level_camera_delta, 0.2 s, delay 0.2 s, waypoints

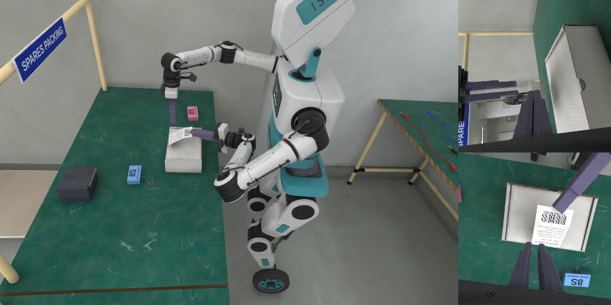R -173 744 1070, 0 100 0, 7 0 -100, 13. L -81 786 1036, -90 18 40, 21 98 2, 0. Base. Camera 927, 6 65 76, 100 -10 0

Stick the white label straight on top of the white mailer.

R500500500498500500500 L506502506500500500500 B500500500
